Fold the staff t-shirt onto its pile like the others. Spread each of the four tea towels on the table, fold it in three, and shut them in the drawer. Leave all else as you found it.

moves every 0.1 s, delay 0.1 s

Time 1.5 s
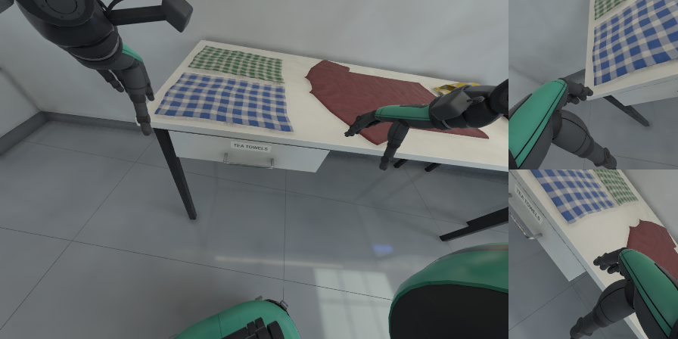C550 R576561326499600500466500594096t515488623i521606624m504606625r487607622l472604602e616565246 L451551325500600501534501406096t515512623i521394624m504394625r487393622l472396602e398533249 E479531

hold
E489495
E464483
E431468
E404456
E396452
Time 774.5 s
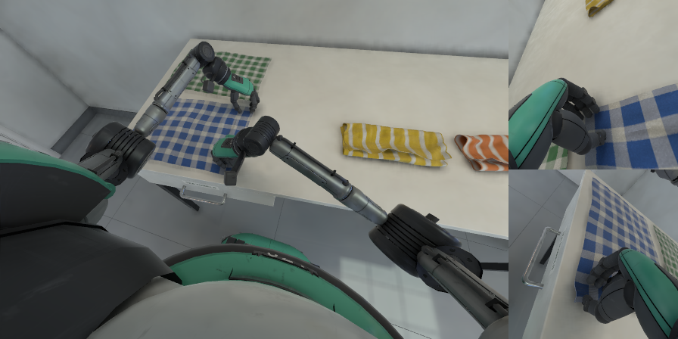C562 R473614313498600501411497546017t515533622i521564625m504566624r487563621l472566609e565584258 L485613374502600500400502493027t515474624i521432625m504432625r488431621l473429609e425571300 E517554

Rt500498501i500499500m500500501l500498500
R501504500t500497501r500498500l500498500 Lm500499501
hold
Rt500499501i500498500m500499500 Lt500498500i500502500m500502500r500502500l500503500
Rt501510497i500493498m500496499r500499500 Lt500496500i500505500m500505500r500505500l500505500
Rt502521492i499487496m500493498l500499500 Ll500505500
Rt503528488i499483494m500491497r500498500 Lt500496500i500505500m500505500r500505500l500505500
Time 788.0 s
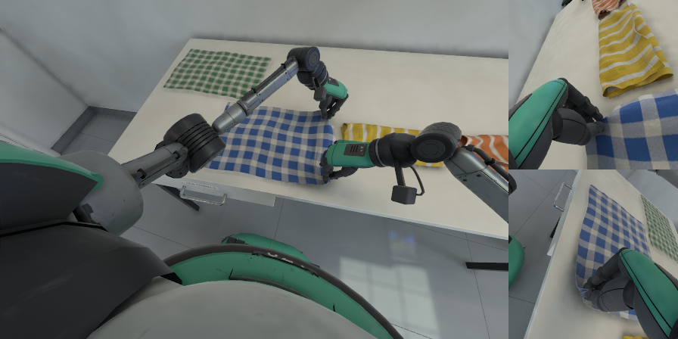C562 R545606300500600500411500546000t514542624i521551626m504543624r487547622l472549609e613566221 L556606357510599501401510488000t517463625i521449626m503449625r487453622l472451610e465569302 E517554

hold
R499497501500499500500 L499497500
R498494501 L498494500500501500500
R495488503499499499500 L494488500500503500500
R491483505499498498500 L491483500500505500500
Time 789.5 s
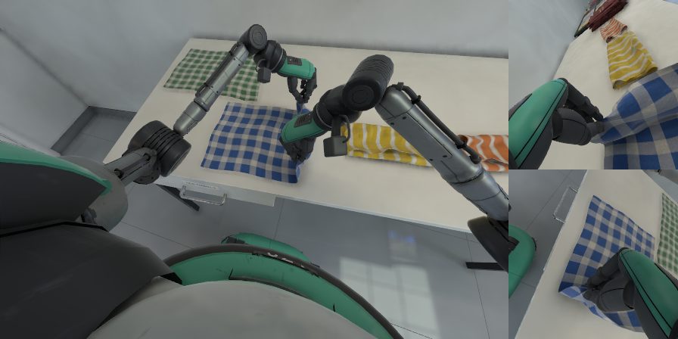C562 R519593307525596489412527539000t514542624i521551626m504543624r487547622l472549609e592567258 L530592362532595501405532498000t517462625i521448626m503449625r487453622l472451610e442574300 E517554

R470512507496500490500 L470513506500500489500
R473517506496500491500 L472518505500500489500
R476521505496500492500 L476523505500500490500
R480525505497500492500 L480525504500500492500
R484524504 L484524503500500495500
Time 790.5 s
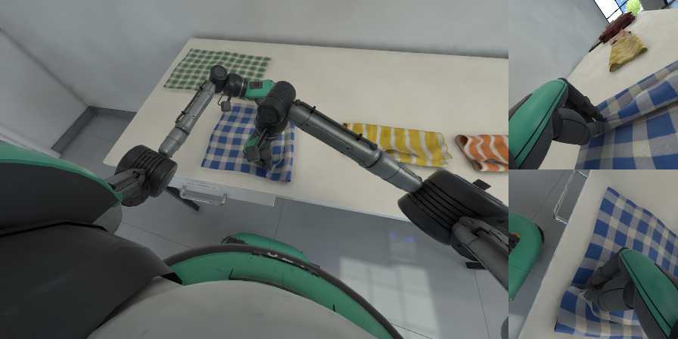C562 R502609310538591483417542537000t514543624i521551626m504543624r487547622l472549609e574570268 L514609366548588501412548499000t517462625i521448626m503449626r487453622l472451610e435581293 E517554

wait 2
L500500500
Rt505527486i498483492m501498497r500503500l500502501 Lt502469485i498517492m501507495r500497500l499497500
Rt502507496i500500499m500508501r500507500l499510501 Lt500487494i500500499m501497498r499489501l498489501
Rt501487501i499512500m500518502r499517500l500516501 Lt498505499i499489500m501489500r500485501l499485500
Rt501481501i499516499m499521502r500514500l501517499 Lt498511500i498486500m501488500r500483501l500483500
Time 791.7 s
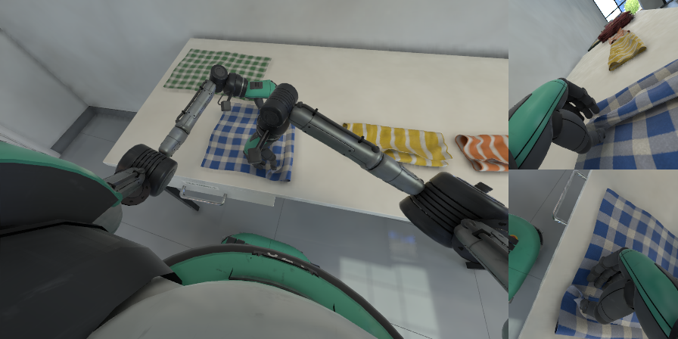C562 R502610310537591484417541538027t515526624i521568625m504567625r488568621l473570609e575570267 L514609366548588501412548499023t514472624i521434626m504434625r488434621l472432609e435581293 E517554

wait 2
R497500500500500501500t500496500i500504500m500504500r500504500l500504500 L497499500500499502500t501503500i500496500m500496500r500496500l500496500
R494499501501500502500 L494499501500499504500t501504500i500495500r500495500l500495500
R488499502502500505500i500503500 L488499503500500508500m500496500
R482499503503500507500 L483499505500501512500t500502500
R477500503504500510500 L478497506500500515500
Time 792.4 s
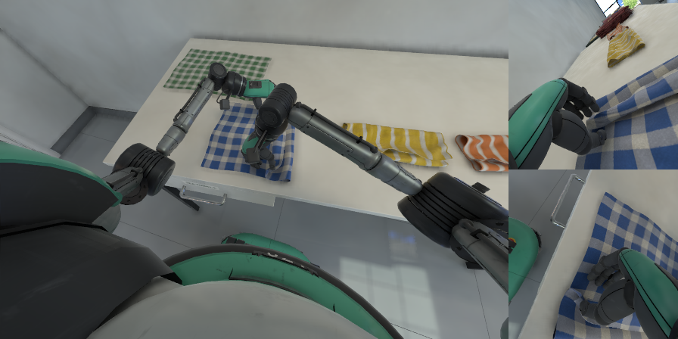C562 R500609311534593485415537538034t515522624i521571625m504571625r488572622l473574609e574571267 L511609366543590501410543499030t515476624i521430626m504430625r488429621l472427609e433580294 E517554

R474499504505500510500 L475497506499500516500
R473497504505500509500 L473495507499500513500
R472494504504500508500 L473494507500500510500
R472492505503500507500 L472493507500500508500
R471491505503500507500 L473491507500500507500
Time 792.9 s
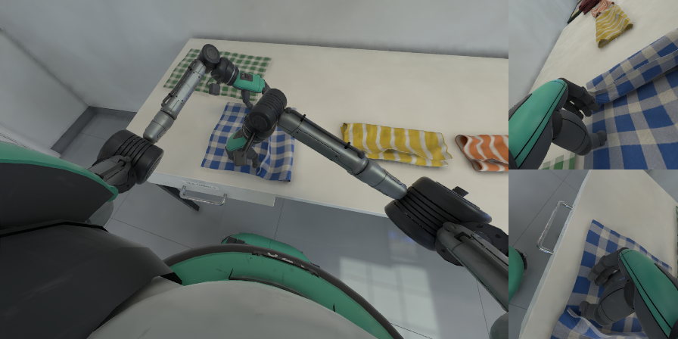C562 R484608313518598492411520540034t515522624i521571625m504571625r488572622l473574609e567574267 L496607370519598500402519498032t515476624i521429626m504429625r488429622l472427609e427573298 E517554

R472491505503500507500 L473491508500500507500
R472493504504500507500 L472493508500500507500
R472494505504500507500 L472495508500500507500
R472496505503500507500e487499503 L472496508500500506500
R474497505503500507500e491494506 L475497508500500505500
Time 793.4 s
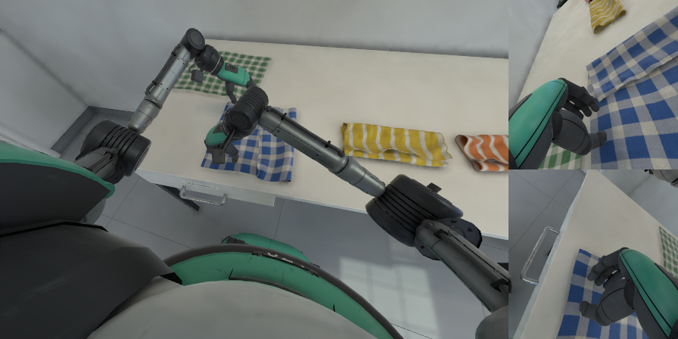C562 R469604316506600497409507541034t515522624i521571625m504571625r488572622l473574609e560574269 L481604374507600500400507498032t515476624i521429626m504429625r488429622l472427609e422568301 E517554

R477498504503500506500e495491508 L478498507500500504500
R484499502502500504500e498492507 L485499505500500503500
R491499501501500503500e500494505 L490500503
R496499501e501496502
L499499500
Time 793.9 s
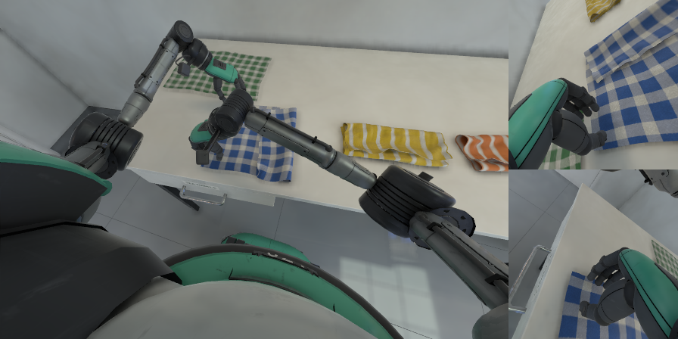C562 R460604318498600501409498541034t515522624i521571625m504571625r488572622l473574609e558570272 L472604377502600500400502498032t515476624i521429626m504429625r488429622l472427609e421566302 E517554

hold
hold
R499507500e502497503 L499506501
R497514501e502493505 L498513503
R495518501e501492506 L498517503
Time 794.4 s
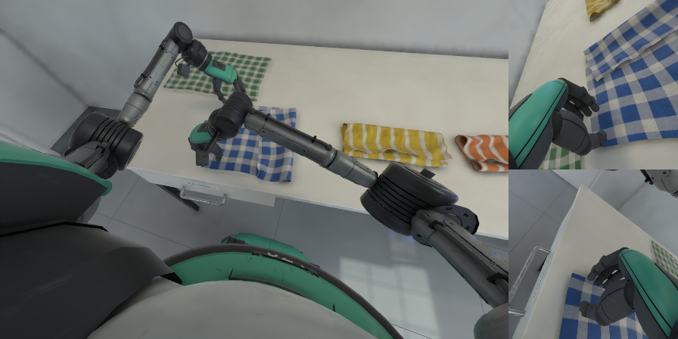C562 R460607318498600501409498541034t515522624i521571625m504571625r488572622l473574609e559569273 L472606377502600500400502498032t515476624i521429626m504429625r488429622l472427609e421566302 E517554

R495516501e500492506 L499515503
R497510500e500495504 L499510502
L500503501
hold
R500500500
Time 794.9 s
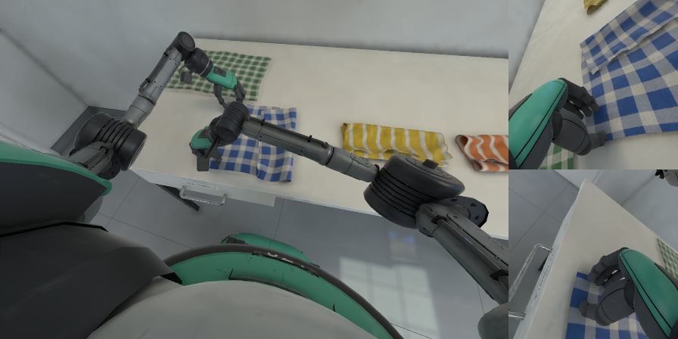C562 R458611318498600501409498541034t515522624i521571625m504571625r488572622l473574609e559567274 L472610378502600500400502498032t515476624i521429626m504429625r488429622l472427609e422567302 E517554

hold
R500503500e501498501 L500503500
R500505500e502496502 L500506500
R501507500e502495503 L500508499
R501507500e501495503 L500508500
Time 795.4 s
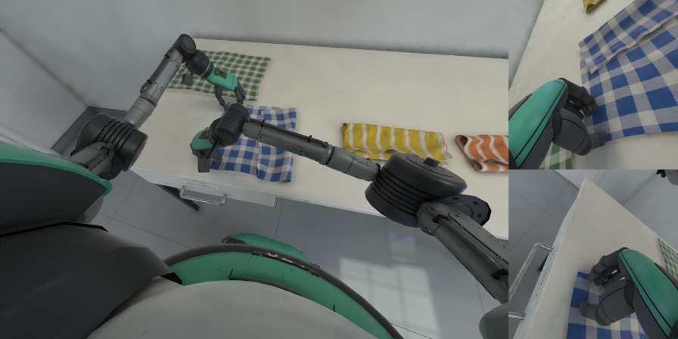C562 R458613318498600501409498541034t515522624i521571625m504571625r488572622l473574609e559566274 L472612378502600500400502498032t515476624i521429626m504429625r488429622l472427609e423567302 E517554

R500505500
L499503500
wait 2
R501504500 Lt500501500
R501503500
hold
Rt501500501
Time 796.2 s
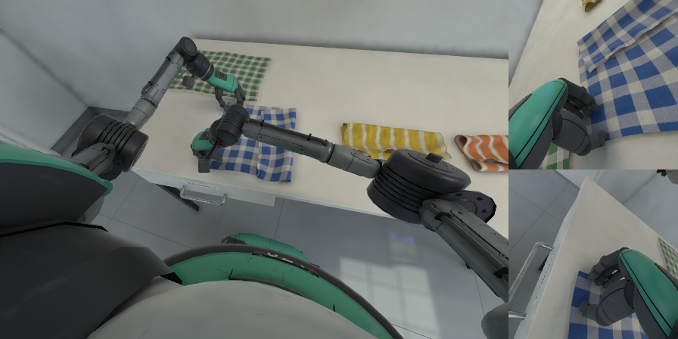C562 R458613319498600501409498541034t515522624i521571625m504571625r488572622l473574609e559564276 L472613378502600500400502498032t515476624i521429626m504429625r488429622l472427609e423568302 E517554

hold
Lt500501501
Rt500503500i500498500m500498500r500497500l500497500 Lt500499501i500504500m500503500r500503500l500503500
Rt500506500i500496500m500496500r500495500l500495500 Lt500496500i500506500m500505500r500505500l500505500
Ri500496500m500496500r500495500l500495500 Lt500495500i500506500m500505500l500505500
Rt500506499i500496500m500496500r500495500l500495500 Lt500494500i500506500m500505500r500505500l500505500
Rt501507499i500496500m500496500r500495500l500495500 Li500506500m500505500r500505500l500505500
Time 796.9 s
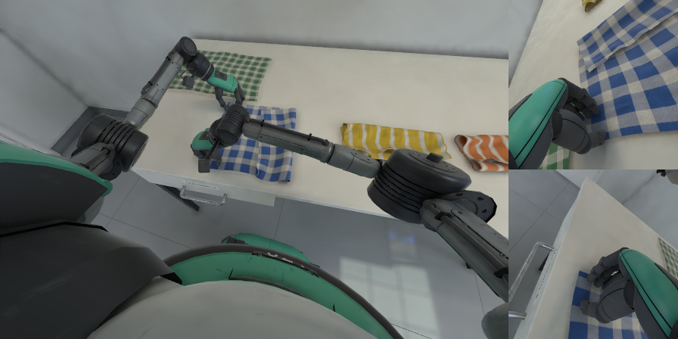C562 R458613318498600501409498541026t514526625i521567625m504567625r488566622l473568609e559564276 L472613378502600501400502498022t515473625i521436626m504435625r488434622l472432609e423568302 E517554

Ri500496500m500496500r500495500l500495500 Lt500495500i500506500m500505500r500505500l500505500
Ri500495500m500496500r500495500l500495500 Lt500494500i500507500m500505500r500505500l500505500
Rt500504500i500495500m500496500r500495500l500495500 Lt500494500i500507500m500505500r500505500l500505500
Ri500495500m500496500r500495500l500495500 Lt500493499i500507499m500505500r500505500l500505500
Rt500504500i500495500m500496500r500495500l500495500 Lt500493499i500508499m500505500r500505500l500505500
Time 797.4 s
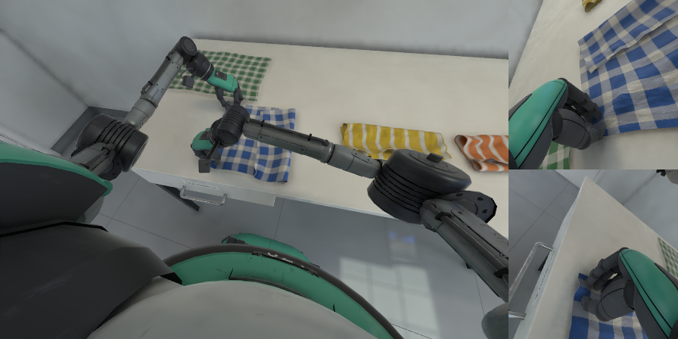C562 R458613319498600501409498541015t515531624i521561626m504560625r488558622l472560609e559564276 L472613378502600501400502498008t515468625i521445626m504443625r488442622l472441609e423568302 E517554

Rt500504500i500494500m500495500r500495500l500495500 Lt500493500i500507499m500505500r500505500l500505500
Rt500505500i500494499m500495500r500495500l500495500 Lt500494500i500506499m500505500r500505500l500505500
Rt500506500i500493499m500495500r500495500l500495500 Lt500499500m500505500r500505500l500505500
Rt500507499i500493499m500495500r500495500l500495500 Lt500499499m500506500r500505500l500505500
Rt501507500i500495500m500495500r500495500l500495500 Lt500488497i499505498m500502499r500505500l500504500
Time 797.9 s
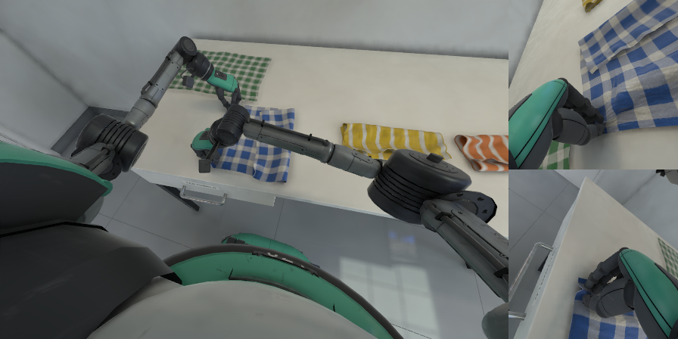C562 R458613319498600501409498541004t514535625i521554626m504554625r487551622l472552609e559564276 L472613378502600501400502498000t515466626i522452625m504450626r488450622l472448609e423568302 E517554

Rt501507500i500494500m500495500 Lt502474491i498511495m501504497
Rt501502500i500494499m500494500 Lt504462483i497517492m501506495
Rt501512497i500494498m500497499 Lt505460480i497519490m501509494
Rt503526490i499487495m501494497 Lt505460480
Rt505538483i498482492m501492495 Li497520490
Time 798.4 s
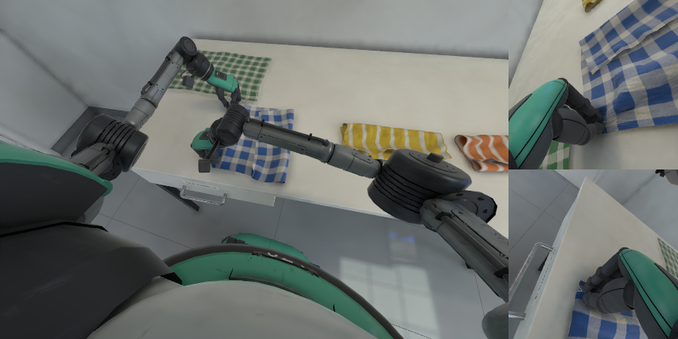C562 R458613319498600501409498541000t514539625i522551626m504547625r487547622l472549609e559564276 L472613378502600500400502498000t515464625i522451625m505450625r488453622l472451609e423568302 E517554

Rt506538480i497479490m501492495
Rt506536481m501493496
hold
hold
hold
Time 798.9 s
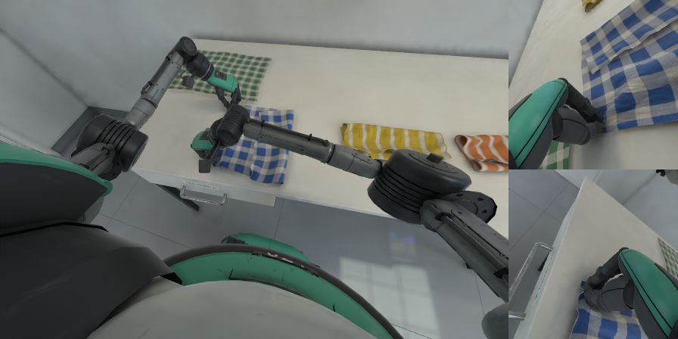C562 R458613319498600501409498541000t514542624i522551626m507546624r487547622l472549609e559564276 L472613378502600500400502498000t515463625i521451625m505450625r488453622l472451609e423568302 E517554

hold
R501500500e502497502 L501500500
R502495501e504491505 L501495499
R504487501e507485507 L502487497
R505479500500500501500e509485506 L504479496
R507476498501500502500 L507476495500500501500
R510477498501500502500 L509476496
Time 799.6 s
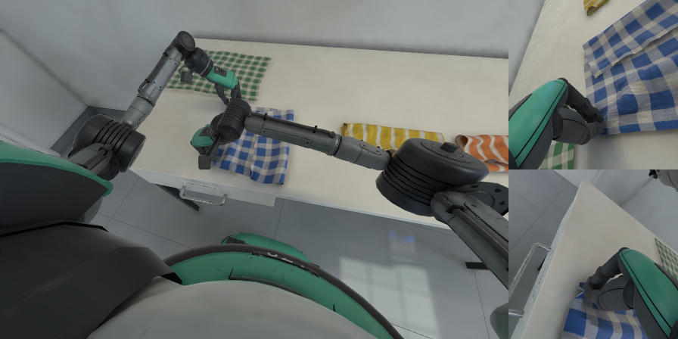C562 R459608318498600501409498541000t514542624i522551626m507546624r487547622l472549609e562560277 L473608377502600500400502498000t515463625i521451625m505450624r488453622l472451609e422567301 E517554

R513478498501500502500 L512478497
R515481497501500503500 L514481498499500501500
R512486497 L513486498
R508491497 L509490498500501501500
R504495499 L504495498
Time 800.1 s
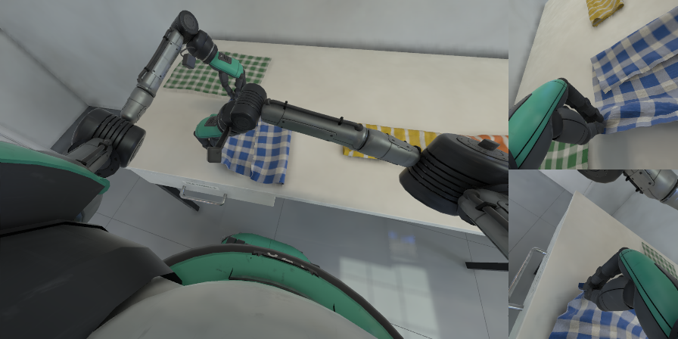C562 R465598318493600503409493541000t514542624i522551626m507546624r487547622l472549609e570557277 L478598376500600500400500498000t515463625i521451625m505450624r488453622l472451609e423565303 E517554

R501499499500500500500 L501499499500500500500
R500500500
hold
hold
hold
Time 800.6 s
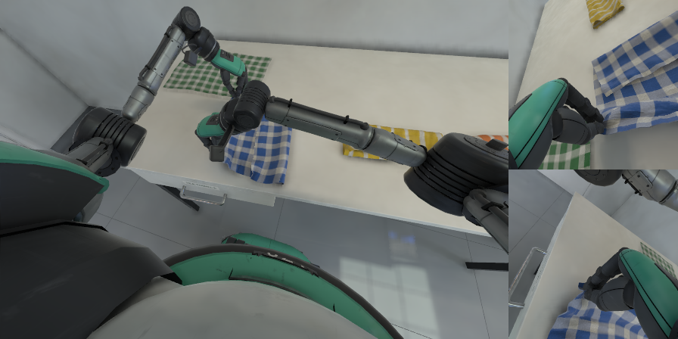C562 R466597317493600503409493541000t514542624i522551626m507546624r487547622l472549609e571557277 L479597375500600500400500498000t515463625i521451625m505450624r488453622l472451609e423565304 E517554

R502498499500500501500 L502498499
R506495498 L505496498500499501500
R512491496501500502500 L511491496500499502500
R516488494 L516488494500499503500
R521487492501500503500 L521487493500498503500
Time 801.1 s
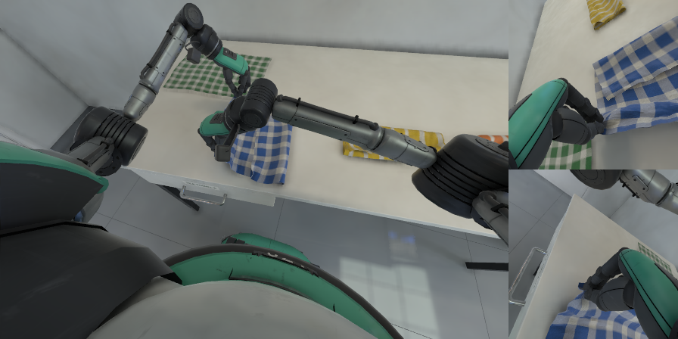C562 R470594316491600504409490541000t515542624i522551626m507546624r487547622l472549609e576557275 L483594374498600500400498497000t515463625i521451625m505450624r488453622l472451609e424565304 E517554

R524487492501500503500 L525488492500497503500
R527491492502500504500 L527492492500498504500
R528495492502500505500 L527496493500498505500
R529499492502499506500e533502477 L528498494500499507500
R530501493503499508500e533502473 L530500494500499509500
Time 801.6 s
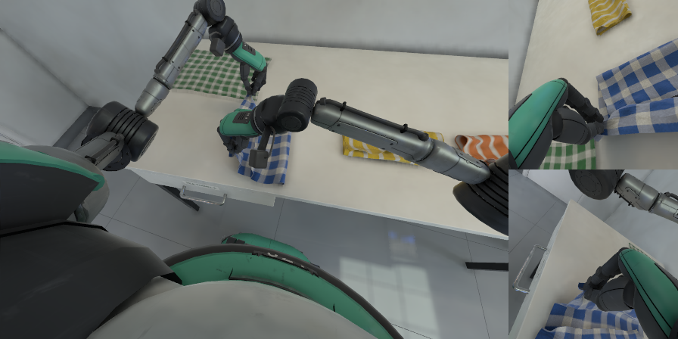C562 R484590312483598508410481540000t515542624i522551626m507546624r487547622l472549609e591557266 L496591370490599499401490494000t515463625i521451625m505450624r488453622l472451609e431563307 E517554

R530503493504500509500e533503469 L530502494499500510500
R529504493504500509500e530504466 L529504494499500510500
R528507493503500508500e526503467 L528507494500500509500
R527512494503500508500e523502467 L528511494500500508500
R525517494503500508500 L526516494500500508500
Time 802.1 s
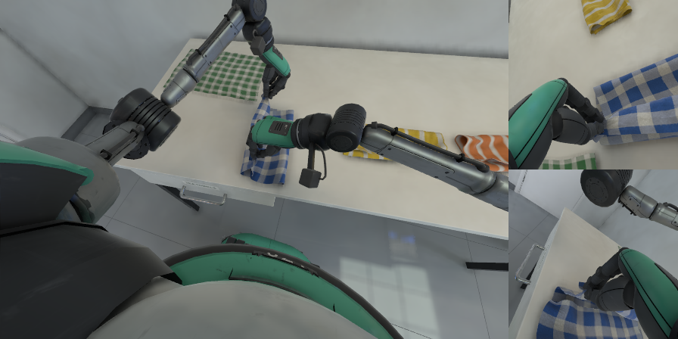C562 R497592310470594514414467539000t515542624i522551626m507546624r487547622l472549609e603558253 L509593368475597498404474494000t515464625i521451625m505451624r488453622l472451609e442560310 E517554

R523520494503499507500 L523518495500500508500
R520522495503499507500 L520521496500500508500
R517524496502500507500 L517524496500500507500
R515522496502500506500 L514521497
R513519495502500504500 L512517497
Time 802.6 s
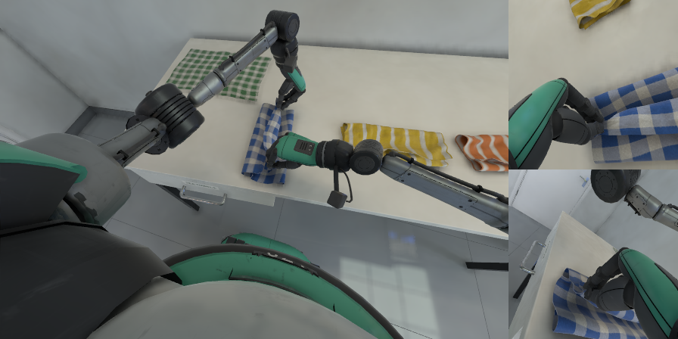C562 R508604307458589519419454537000t515542624i522551626m507546624r487547622l472549609e611561237 L520604365461592497408461494000t515464625i521451625m505451624r488453622l472451609e457559310 E517554

R509512496 L508511498500500499500
R505507496 L505506498500500498500
L503502499
R501501499
hold
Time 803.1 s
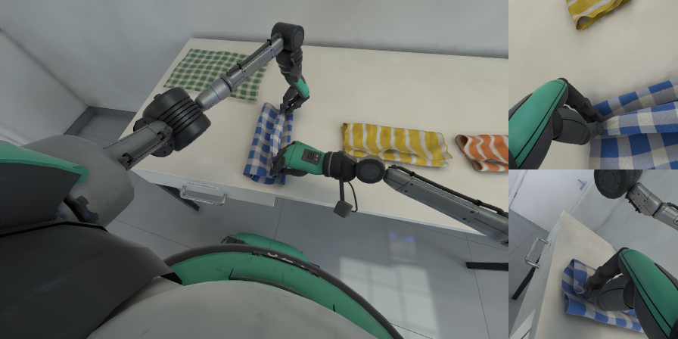C562 R511608306456588520420452536000t515542624i522551626m507546624r487547622l472549609e612562233 L523607365463593497407463494000t515464625i521451625m505451624r488453622l472451609e459560309 E517554

hold
Rt505532483i497480491m498494497r500501500l500501500 Lt504464482i498519491m499506497r500498500l500499500
Rt503516492i499494497m497503499r499508500l500506500 Lt502480491i499503498m499497499r499492500l498494501
Rt501495499i499507499m499512501r500513501l499514501 Lt501501498i500489500m499488501r499483500l499485501
Rt500485501i499513500m499515502r500514500l499516500 Lt501511500i500484501m500485501r500482500l500483500
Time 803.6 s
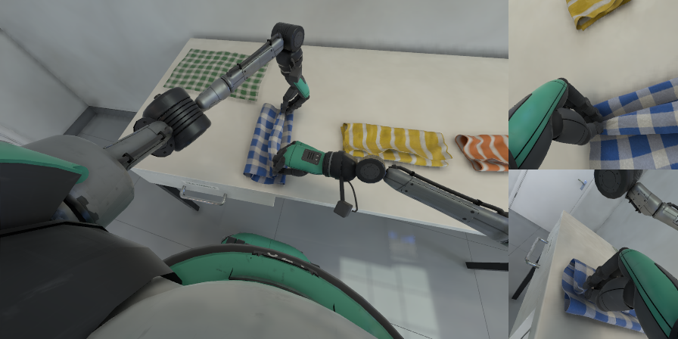C562 R511608306456588520420452536000t514543624i522553626m504548624r487551622l472552609e612562233 L523607365463593497407463494000t514458623i520450625m504448624r487449622l471447610e459560309 E517554

Rt501482501i499516500m500511501r501508499l500510500 Lt500517502m500486502
Ri499510500m499510501r500507499l501507499 Lt500511501i500491500r501494500l501493499
Rt500496500i500502499 Lm500497500r500498500
Rt500501500 Lr500499500l501498500
Ri500498500m500501500
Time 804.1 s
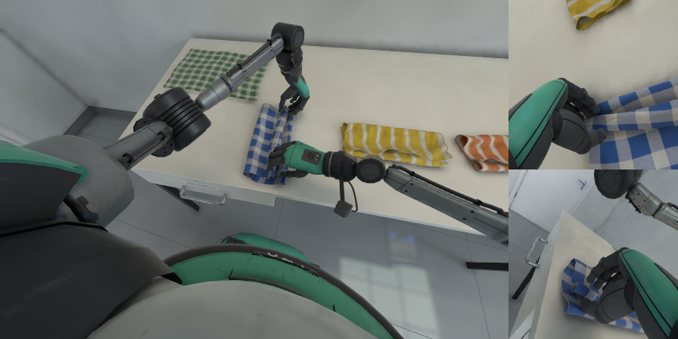C562 R511608306456588520420452536024t515527624i521567625m504565626r487565621l472568609e612562233 L523607365463593497407463494025t515473624i521434625m504433625r488433622l472431609e459560309 E517554

Rt500501500
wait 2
R502500499499500498500t500496500i500504500m500505500r500504500l500504500 L502499500500500499500t500504500i500496500m500496500r500496500l500496500
R505500498498500496500t500494500i500506500m500506500r500506500l500506500 L506499499500500497500
R511499497497500493500 L512500498500500495500
R515499497496500490500 L516500496501500492500
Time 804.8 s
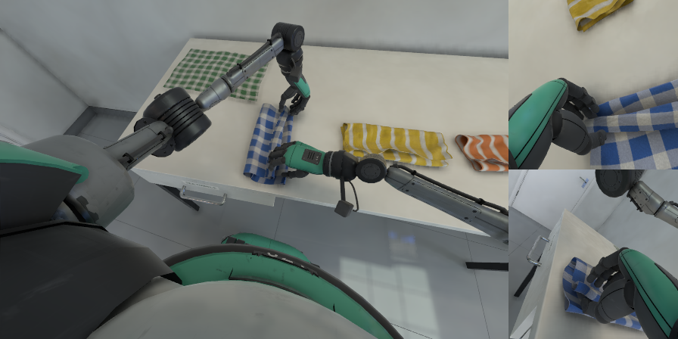C562 R512608305459589519419455537029t515525624i521569626m504569625r487569621l472571609e613561234 L524607365465594497407465494031t515476624i521430625m504430625r488429622l473427609e459560309 E517554

R520499496494500487500 L520500495501500490500i500499500
R522499495493500486500 L522499495501500488500
R523495496494502487500 L523495495501499488500e500504497
R523491496495503489500 L523490494501498489500e499504498
R523486496495503490500 L521483495501497490500
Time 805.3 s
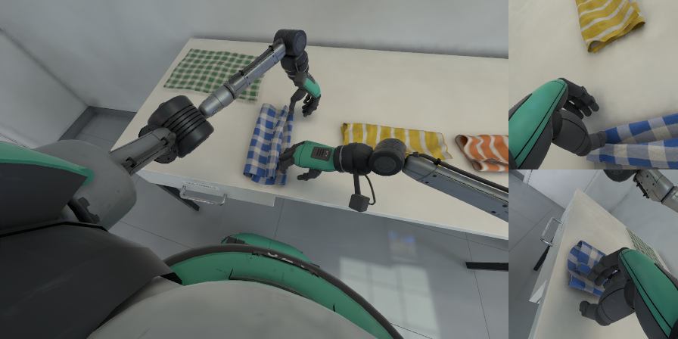C562 R523607303480598510412478541034t515522624i521571626m504571625r487572621l472574609e617552233 L536607362483599499402483492033t515477624i521429625m504429625r488428622l473426609e459563307 E517554

R521483496495504491500 L517480495501496490500
R518479498496507493500e507482496 L509477497501493491500
R515478500498511495500 L501479498501491493500
R513476501498513497500 L495478498501489495500
R512476503498514498500 L493478497501488495500
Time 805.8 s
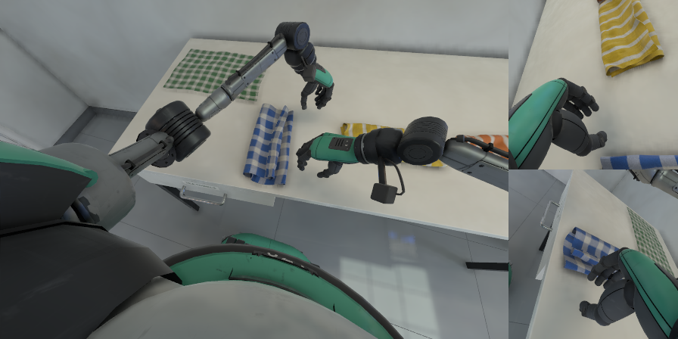C562 R534598302493600505416492553034t515522624i521571626m504571625r487572621l472574609e620545230 L542596361498600500402498481033t515477624i521429625m504429625r488428622l473426609e455566306 E517554

R510476505499513498500 L490479497501489496500
R507478505499512498500 L489481498501490496500
R504483504499508499500 L490486498500493498500
R502490503499505499500 L492491499500496499500
R500495501 L496495500
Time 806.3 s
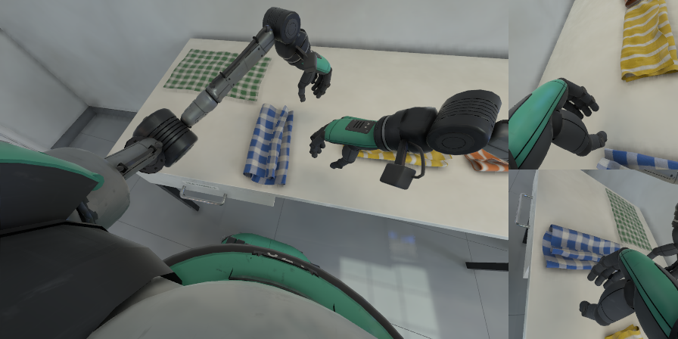C562 R538587304496600503428495569034t515522624i521571626m504571625r487572621l472574609e621541230 L537587359504600501406505465033t515477624i521429625m504429625r488428622l473426609e448569305 E517554

R500498500500501500500
L500499500500500500500
hold
hold
L496501501500501500500
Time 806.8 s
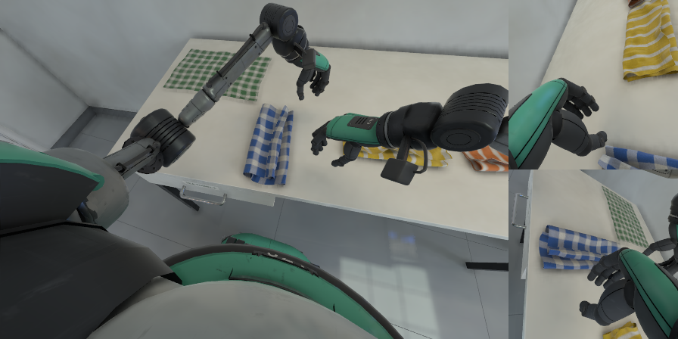C562 R538586304496600503429495570034t515522624i521571626m504571625r487572621l472574609e621541230 L536586360505600502407505464033t515477624i521429625m504429625r488428622l473426609e448568305 E517554

L492503503500503500500
L486506507500505501500
L481509509500508501500
L477512511499510502500
L476516511499512502500
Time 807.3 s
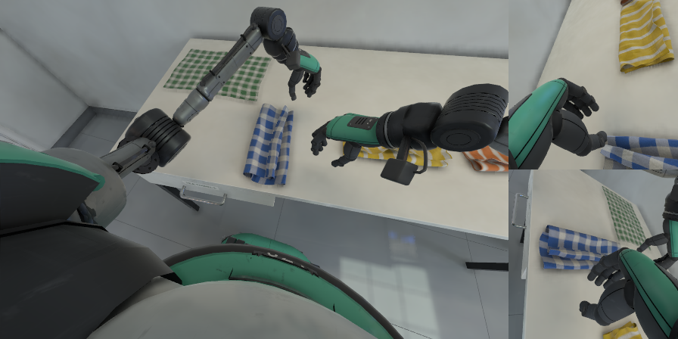C562 R538586304496600503429495570034t515522624i521571626m504571625r487572621l472574609e621541230 L530589362504600501404504473033t515477624i521429625m504429625r488428622l473426609e445568305 E517554

L480517510499512502500
L484520508500512502500
L489522506500509501500
L493523504500507501500
L496523503
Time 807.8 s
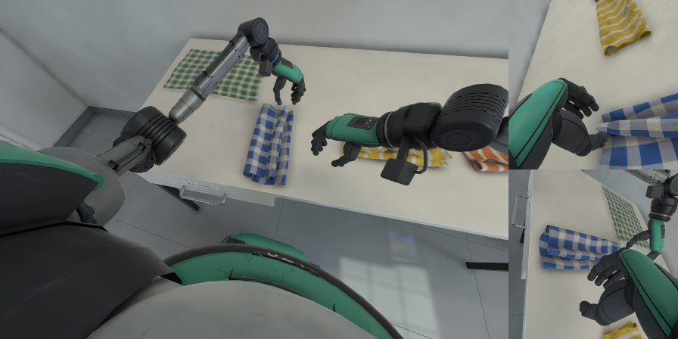C562 R538586304496600503429495570034t515522624i521571626m504571625r487572621l472574609e621541230 L521599367501600500400501491033t515477624i521429625m504429625r488428622l473426609e443567306 E517554

L498522502
L499518500
L499511500
L500504500
hold
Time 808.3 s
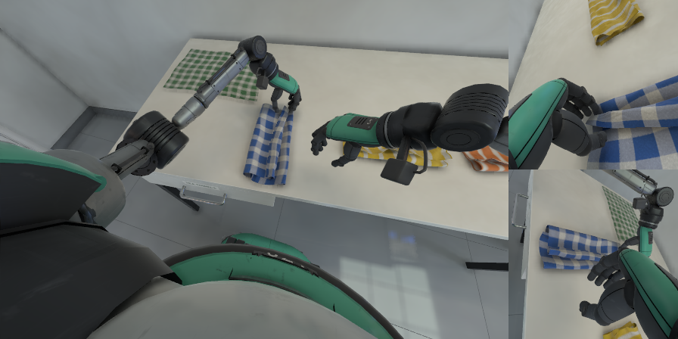C562 R538586304496600503429495570034t515522624i521571626m504571625r487572621l472574609e621541230 L520608368500600500400500493033t515477624i521429625m504429625r488428622l473426609e444569305 E517554

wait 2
Lt500495500i500505500m500505500r500505500l500505500
hold
Li500505500m500505500r500505500l500505500
Lt500496500i500506500m500505500r500505500l500505500
Lt500496500i500505500m500505500r500505500l500505500
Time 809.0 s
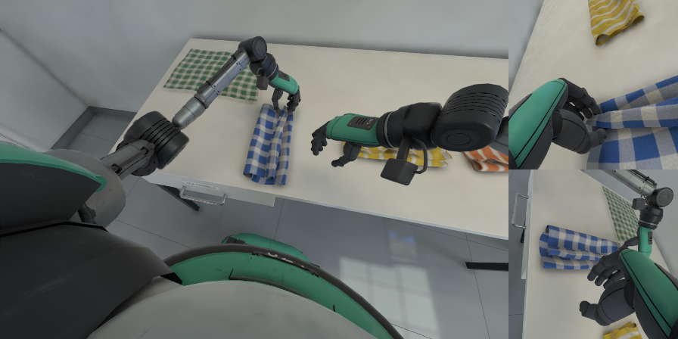C562 R538586304496600503429495570034t515522624i521571626m504571625r487572621l472574609e621541230 L521608367500600500400500493024t515473624i521433625m504434625r488433622l473431609e444569305 E517554

Lt500496500i500506500m500505500r500505500l500505500
Lt500496500i500506500m500505500r500505500l500505500
Lt500496500i500506500m500505500r500505500l500505500
Lt500496500i500506500m500505500r500505500l500505500
Lt500496500i500506500m500505500r500506500l500505500
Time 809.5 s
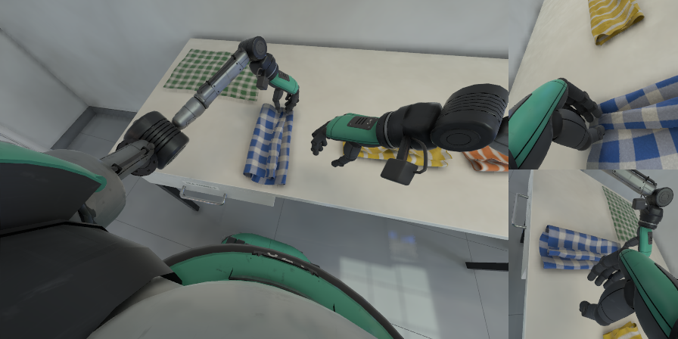C562 R538586304496600503429495570034t515522624i521571626m504571625r487572621l472574609e621541230 L521608367500600500400500493009t515467624i521443626m504442625r488442622l473440609e444569305 E517554

Lt500496500i500506500m500505500r500506500l500505500
Lt500496500i500507499m500505500r500506500l500505500
Lt499496500i500506498m500505500r500506500l500505500
Lt499495500m500506500r500505500l500505500
Lt500494500l500504500
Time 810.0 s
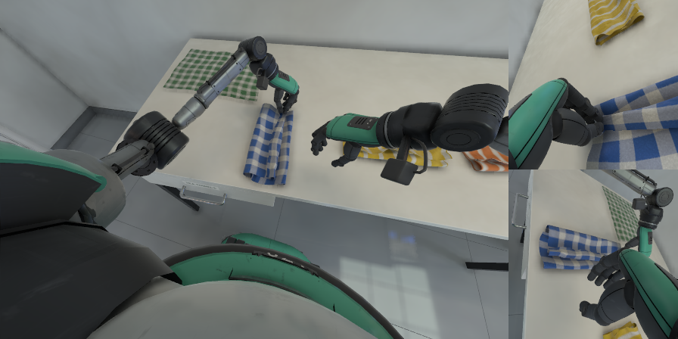C562 R538586304496600503429495570034t515522624i521571626m504571625r487572621l472574609e621541230 L521608367500600500400500493000t515462625i521451625m504449626r487450622l472447609e444569305 E517554

Lt501492499
Lt501491499
Lt501489497i500503499m500502499
R498500501t500506500i500494500m500495500r500496500l500494500
R494500502500498500500 L500497500t501495497i500499500m500498499r500496500l500496500
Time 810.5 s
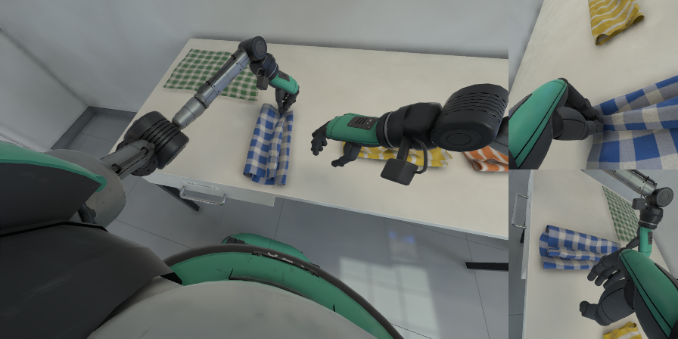C562 R538586304496600503429495570034t515522624i521571626m504571625r487572621l472574609e621541230 L521608367500600500400500493000t514461626i521452625m504453626r488453622l472451609e444569305 E517554

R488500504500496499500i500494500m500495500r500496500l501494500 L499494500500501500500t501501498i500493501m500492500r500494499l500493500
R481501507499494499500t500504500i500494500m500494500r500496500l501495500 L499491499t501503499i500492501m500491501r500491500l501494500
R474503510499493499500t500504500i500494500m500495500r500496500l500495500 L498489499500502500500i500494501m501493500l500495500
R468505512499491498500t500504500i500494500m500494500r500496500l500495500 L497488499500502500500i500493501l500496500
R466507513499490498500t500504500i500494500m500494500r500496500l500496500e480507538 L495489499500502500500i500492501
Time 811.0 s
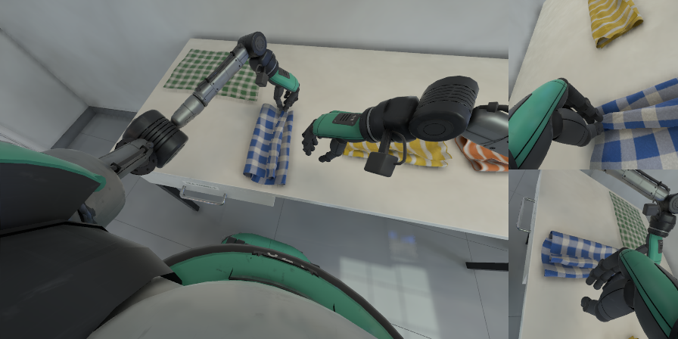C562 R529587307498600502423497563016t515530624i521561626m504562626r487565621l472564609e615545243 L520605367500600500400500495001t515463624i521449626m504444626r488444622l473443609e443568305 E517554

R466508513499490498500t500504500r500496500l500496500 L494492498500502500500i500492501
R468509512499490499500t500504500r500496500l500497500 L493494497500502500500i500493500
R469511511500489499500t500501499r500495500 L492497495499503500500
R470514511500489499500t500507498i500496498m500497499 L490499492499504500500
R471518511500489499500t500501500i500500499m500499500 L487501489500505500500i500501499
